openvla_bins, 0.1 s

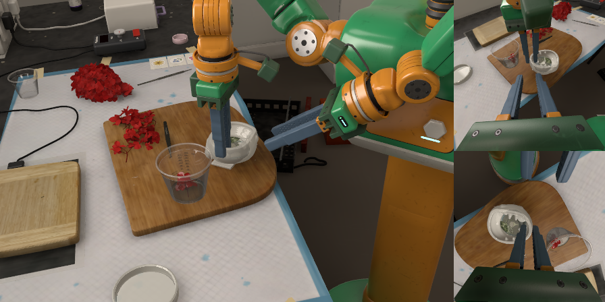R -7 -8 840, 6 80 60, -36 57 -74, 12. L 78 -22 776, -73 32 61, 36 -57 74, 26. Camera 551, -6 -80 -59

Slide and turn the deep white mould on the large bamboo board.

128 128 128 128 128 128 30 128 128 128 128 128 128 82
